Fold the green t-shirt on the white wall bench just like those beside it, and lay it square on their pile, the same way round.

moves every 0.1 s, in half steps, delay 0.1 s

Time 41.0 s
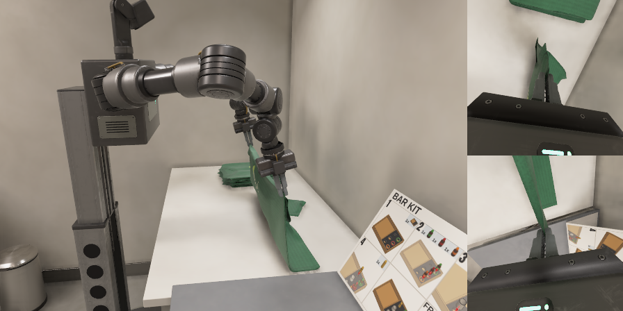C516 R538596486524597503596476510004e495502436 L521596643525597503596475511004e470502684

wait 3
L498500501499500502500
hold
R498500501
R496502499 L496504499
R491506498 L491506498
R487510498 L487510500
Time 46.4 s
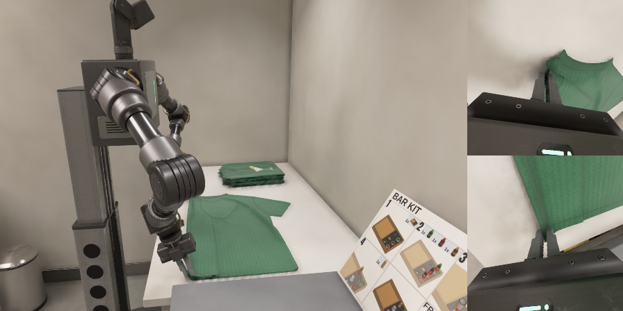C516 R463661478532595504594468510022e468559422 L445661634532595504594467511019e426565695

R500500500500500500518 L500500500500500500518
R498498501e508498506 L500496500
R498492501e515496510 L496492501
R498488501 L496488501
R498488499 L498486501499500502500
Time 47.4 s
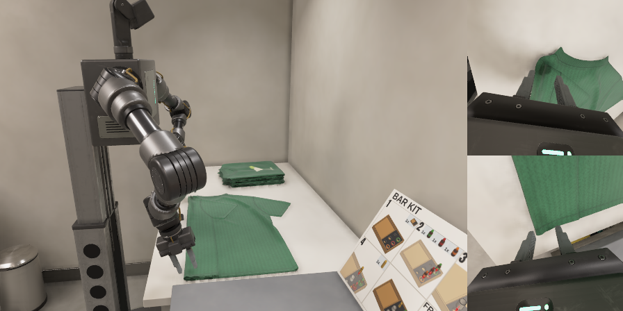C516 R462655478529596504595471510040e470554420 L445653634528596503595472511040e428559698

R504458499499500511500e531460506 L521452500500500513500
R505470496498500509500e531470512 L526464503503500510500
R505486496 L512484505
L501496504
hold
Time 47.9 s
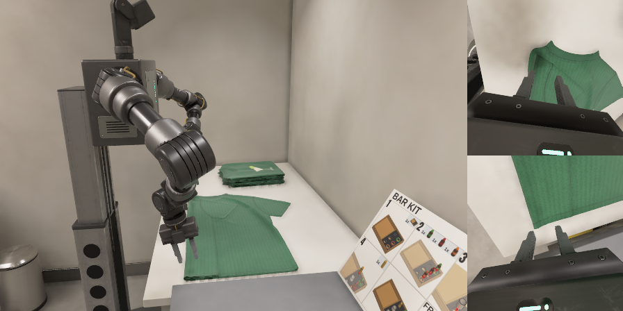C516 R463647478521598503597478510040e475546420 L449644633520598502597480511040e449550693

R496498501
L500502500
hold
hold
R502500499
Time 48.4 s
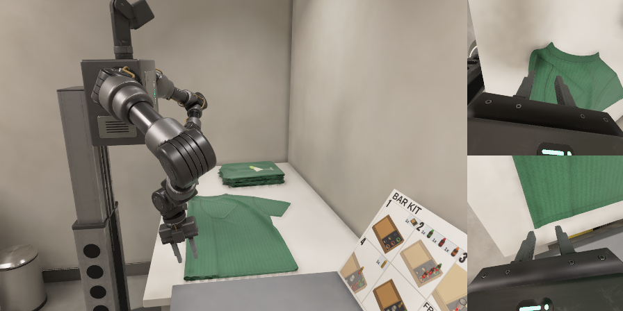C516 R463646478521598503597478510040e475546420 L448644634520598502597480511040e449550693

R500500500
hold
hold
hold
R520482503499500504500e525482514 L536480494497500505500
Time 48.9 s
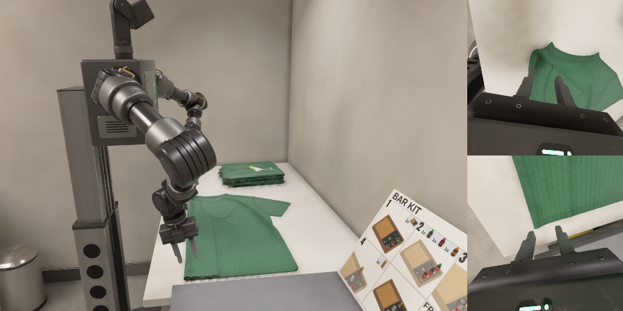C516 R463646478522598503597478510040e475546420 L448644634520598502597480511040e449550693

R539462505498500509500e542466523 L569460488498500509500
R560456507499500511500e545456524 L592458488500500513500
R570462505497500511500e535462519 L597468488502500514500
R571468506497500511500e525470514 L590476488501500510500
R567472508496500509500e520478513 L583482486500500506500
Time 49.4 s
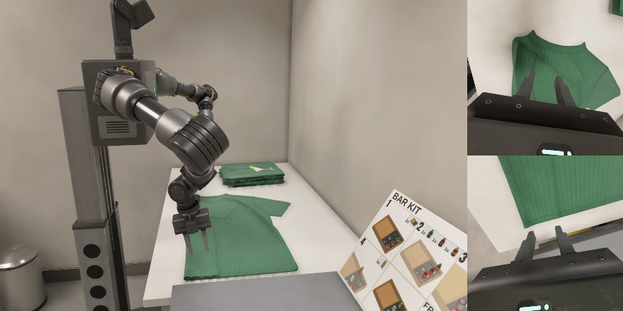C516 R475638479514599502598486511040e483537424 L467636631511599501599489511040e467536684

R560480507498500507500e521476515 L578488488
R561484509499500504500 L582490487499500502500
R561490509499500504500 L583490486
R563490509 L583492486501500504500
R563490509499500502500 L583492486501500504500
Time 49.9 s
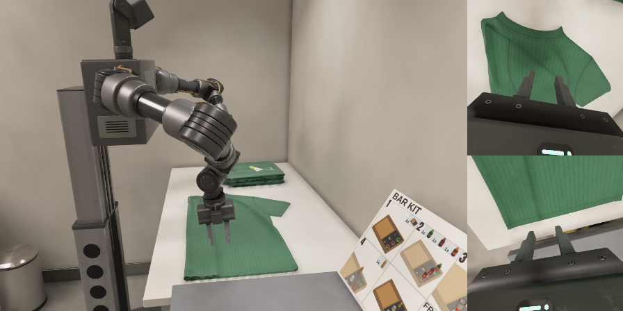C516 R491634482508600501599492511040e488532428 L488633628508600501599492511040e475531678

R563490509501500502500 L583492486
R562492507501500502500 L584492488499500502500e531486462
R563492509499500502500 L583494486
R565492508499500504500 L587494485501500502500
R565494510 L589494484501500502500
